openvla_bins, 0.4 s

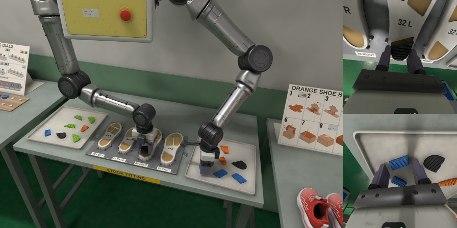R 142 220 1015, -5 83 55, 11 -54 83, 57. L -115 148 1044, -5 83 56, 96 19 -20, 41. Base. Camera 767, 5 -83 -55

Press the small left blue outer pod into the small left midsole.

128 132 130 128 129 129 78 128 136 134 128 128 128 82 128 128 128
